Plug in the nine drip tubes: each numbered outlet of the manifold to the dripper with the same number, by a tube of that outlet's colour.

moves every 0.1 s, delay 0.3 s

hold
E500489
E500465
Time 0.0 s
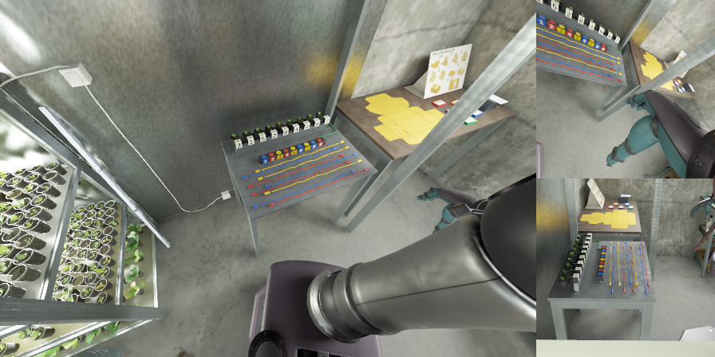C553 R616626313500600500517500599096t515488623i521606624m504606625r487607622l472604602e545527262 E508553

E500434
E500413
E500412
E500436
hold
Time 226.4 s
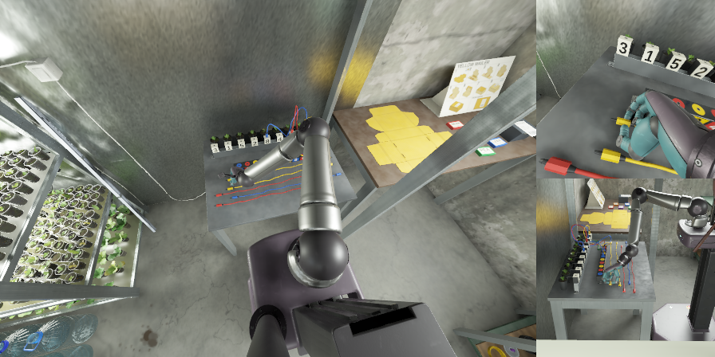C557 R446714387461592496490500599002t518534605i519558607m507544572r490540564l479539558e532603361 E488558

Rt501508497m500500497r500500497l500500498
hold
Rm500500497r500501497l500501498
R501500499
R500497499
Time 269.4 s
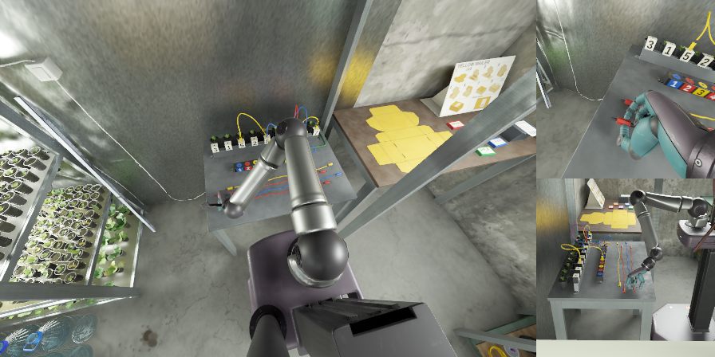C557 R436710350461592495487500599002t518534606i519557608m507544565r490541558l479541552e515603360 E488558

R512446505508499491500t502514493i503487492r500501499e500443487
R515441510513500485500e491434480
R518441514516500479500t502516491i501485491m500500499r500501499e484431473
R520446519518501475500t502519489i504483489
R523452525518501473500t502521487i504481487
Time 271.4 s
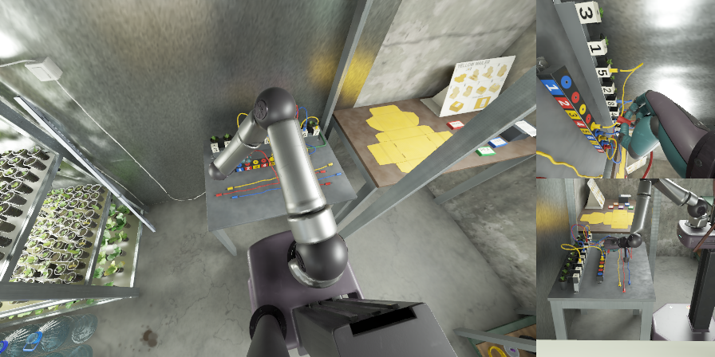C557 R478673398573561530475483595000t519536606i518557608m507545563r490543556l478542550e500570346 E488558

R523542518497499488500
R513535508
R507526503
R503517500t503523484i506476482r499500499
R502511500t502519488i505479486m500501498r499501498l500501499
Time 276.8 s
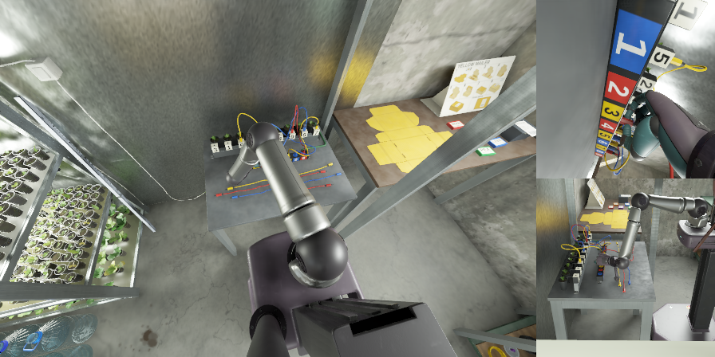C557 R494701412589535528472495596001t514536605i519560609m507545563r490544556l478542550e493602354 E488558

R516445481498501505500t502499500m500500506r500499504l501499506e526440494
R536447480497501508500t501500499i500499500m500501505r500501504e540435493
R552455478496502510500t501500500r500501504l501500504e550436491
R561463477495502512500r500500502l500500502e555440487
R565472476495503513500r500499501e556446484
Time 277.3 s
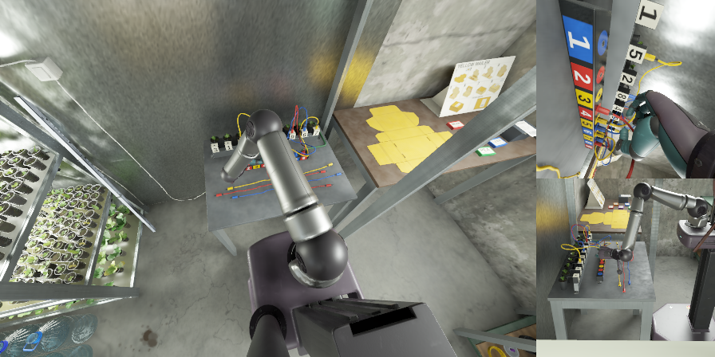C557 R492686407588539528472496596012t516528606i517567608m507543571r490541561l478539556e494589352 E488558

R568479476495503513500r500499501l500500501e557452481
R570485476495503513500e556458479
R571489475495503513500r500499501e555463476
R572493475495503513500e554467474
R572496474496503513500r500500501e553472472
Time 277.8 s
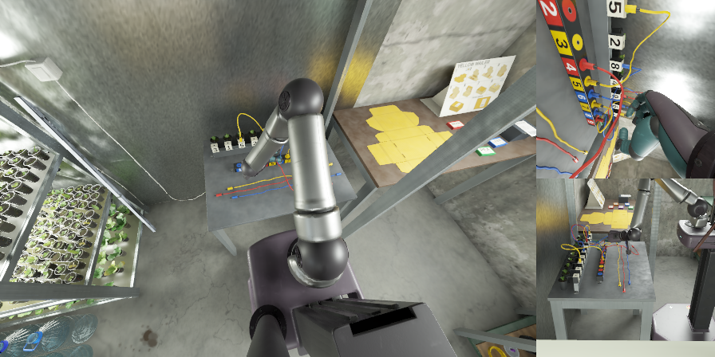C557 R515673397581554523475497597012t517528606i517566608m507544574r490541565l478539559e515565347 E488558

R571500475496503513500e552477471
R571503475496502514500e552481470
R570507475496502514500e553487471
R570512475496503513500e555493473
R568519475496503512500e558503477
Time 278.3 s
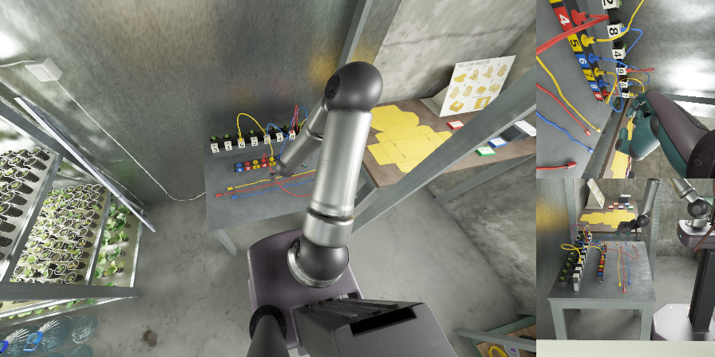C557 R543672387570569516479498598012t517528606i517566608m507544574r490540566l478539560e536552336 E488558

R564526477496502511500
R555532480497502509500
R543535484499501507500
R528532489
R517526493
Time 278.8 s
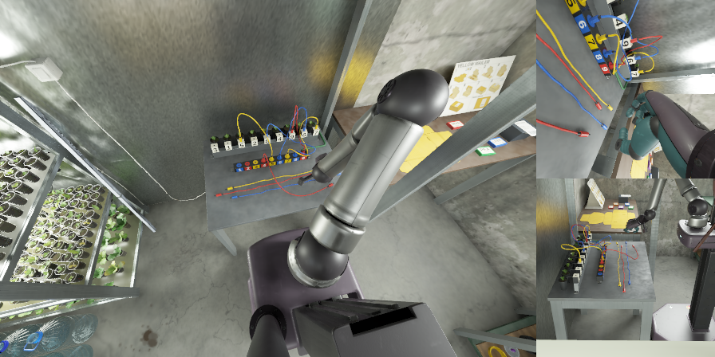C557 R569679377557581510483500598012t517528606i517566608m507544574r490540566l478539560e558550325 E488558

R508518496500500500500
R503512498
R501507499
R500504499
R500502499
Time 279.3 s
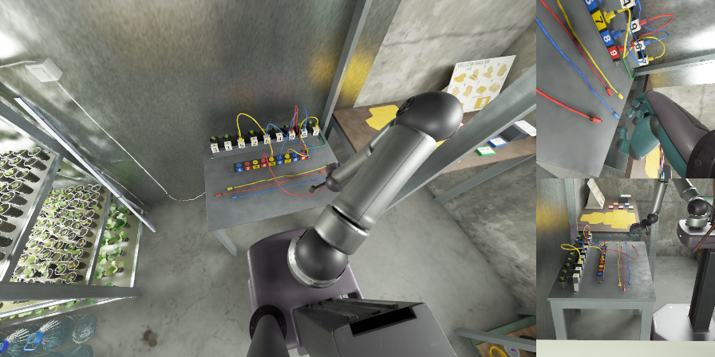C557 R578691373553584509483500599012t517528606i517566608m507544574r490540566l478539560e572560325 E488558

hold
hold
hold
hold
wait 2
R499500499
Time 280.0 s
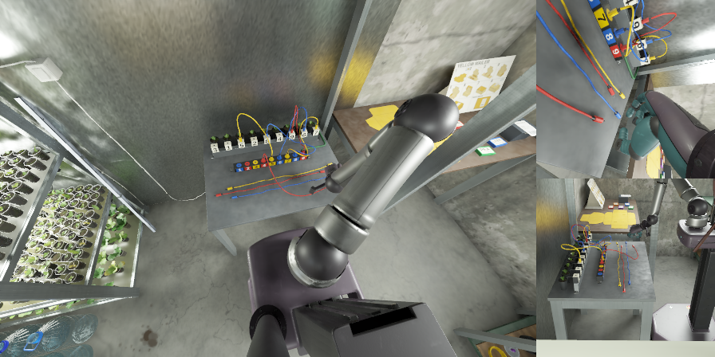C557 R579692373554584509483500599012t517528606i517566608m507544574r490540566l478539560e573562326 E488558

R498500499
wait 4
R501507500500496500500
R502516501500491500500e519517498
R503524502500485500500
R503527502500481500500
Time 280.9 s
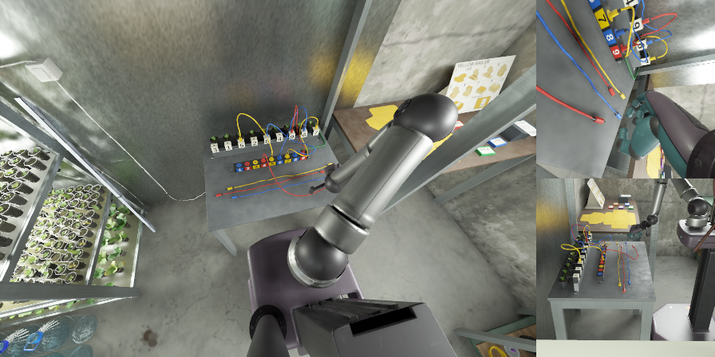C557 R578693373554584509483500599012t517528606i517566608m507544574r490540566l478539560e573562327 E488558

R503528501500479501500
R503528501500479500500
R502527500500483500500
R501525500500487500500
R500521499
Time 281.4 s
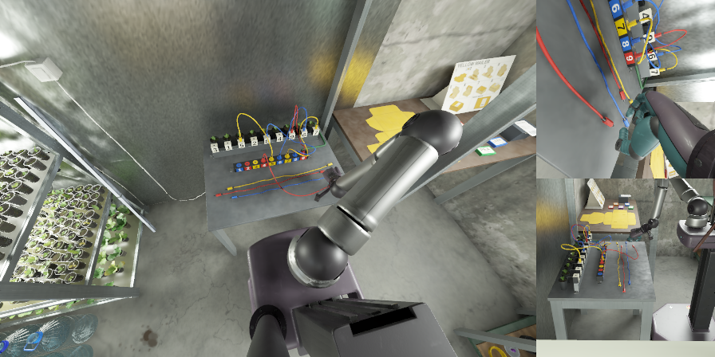C557 R579702374550584520462500593012t517528606i517566608m507544574r490540566l478539560e581570325 E488558

R500517499
R499513499
R499509499
R499505500
hold
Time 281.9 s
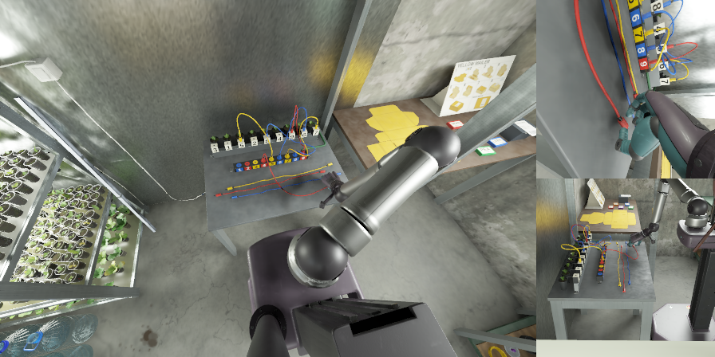C557 R579711375547584527450500586012t517528606i517566608m507544574r490540566l478539560e588580324 E488558

R499502499
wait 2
Rt500505501i500496501
R499501499
R499501498500500500500t501504500
Rt501502500i501495500
Ri501495500
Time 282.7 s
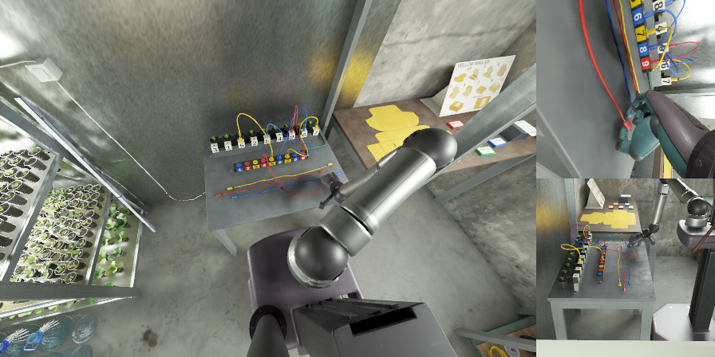C557 R579713375547584527450500586011t517529606i517565607m507544574r490540566l478539560e589582325 E488558

Rt500498500
Rt500496500i500495500
R500501498t500500499i500499499
R500499498t501506498i501496498m500500498r500500498l501500498
R500496498t501510496i501493496m500500497r500500497
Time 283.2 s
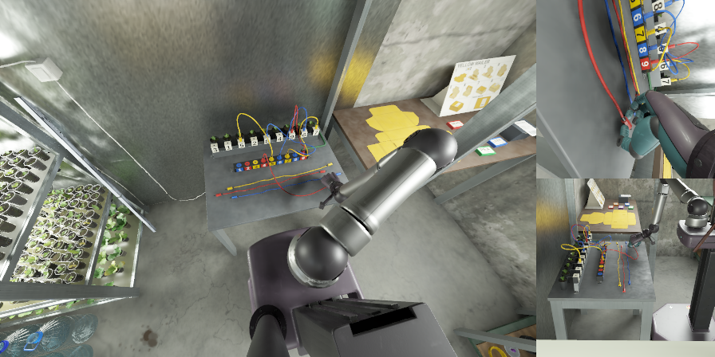C557 R579712375547584528449500586004t517533606i518560607m507544574r490540566l478539560e589582325 E488558

R500492499m500500497l501500497e501493495
R499489499t501505498i501494498m500500497r500500497
R499490499t500502499i500496499m500500497r500500497l500500498
R500492499m500500497r500500497l500500498
Ri501497498m500500497r500500497l500500498
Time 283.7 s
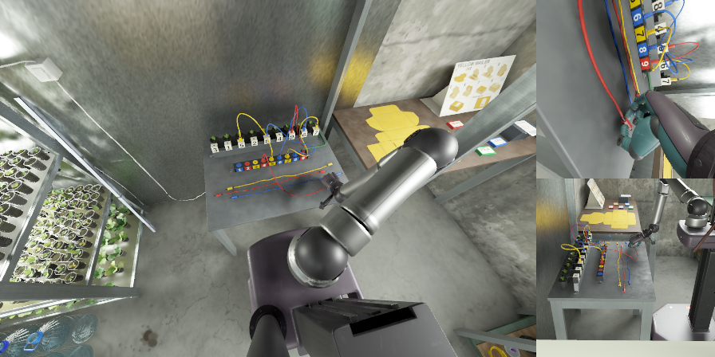C557 R579712375547584527450500586002t517534605i518558607m507544571r490540564l479540558e589581324 E488558

Rm500500497r500500497l500501498
hold
Rm500500497r500501498l500501498
hold
hold
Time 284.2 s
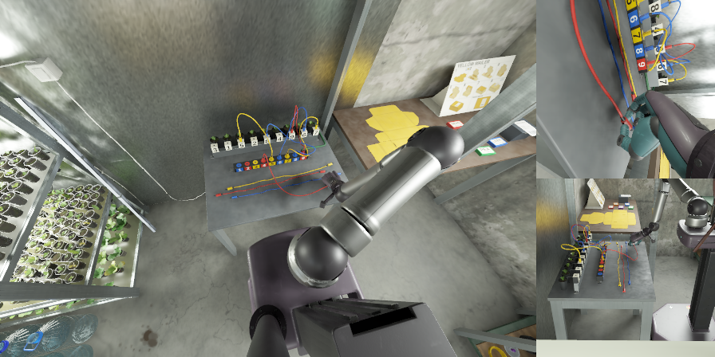C557 R579709375547584527450500586002t518534606i519558607m507544567r490540559l479540554e589579323 E488558

R499488500t500506498i501493497m500501500r499502500
R498475501500501501500t501510495i502489494
R496457503500504504500t501512494i502488493r500501499l500501499
R494444505499508508500t502514493i502487492m500500499r500501499
R493437509499513514500t502513494r500501498e482445466
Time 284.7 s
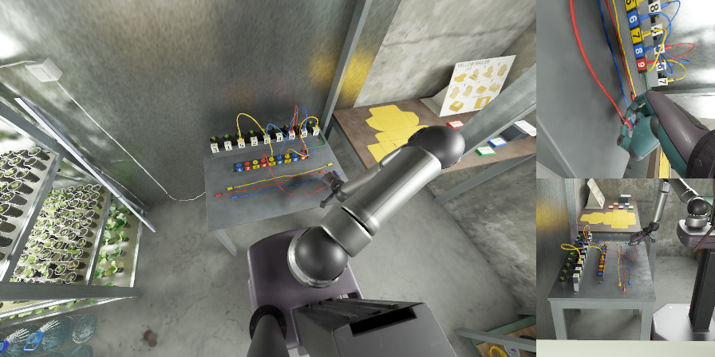C557 R579709375547584527450500586002t518534606i519558607m507544564r490541558l478541552e589579323 E488558

R492436512499518519500e483449462
R490441513499520522500
R489446514500522523500
R487451516501522524500
R485454518503522524500
